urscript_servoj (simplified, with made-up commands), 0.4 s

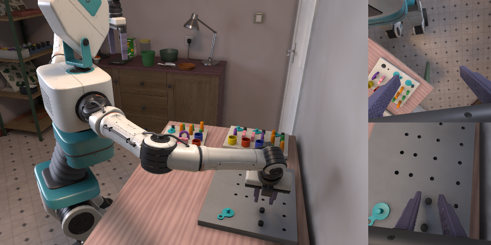R joints 110 86 -119 62 -59 73 -72, 439 -616 879, 34 30 -89, 65 -76 0, 36. L joints 160 42 -114 101 143 -107 56, 309 209 1214, 0 0 -100, 0 100 0, 128. Torso joints 319. Camera -212 -1112 1555, 50 74 -45, 83 -56 0
right: servoj([1.9221, 1.5039, -2.0840, 1.0789, -1.0220, 1.2669, -1.2504])
right: rq_move(183)
left: servoj([2.7873, 0.7375, -1.9866, 1.7599, 2.5006, -1.8715, 0.9789])
left: rq_move(0)
set_torso([0.319])

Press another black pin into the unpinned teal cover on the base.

right: servoj([1.8035, 1.4754, -2.1223, 1.0509, -0.9126, 1.1538, -1.3286])
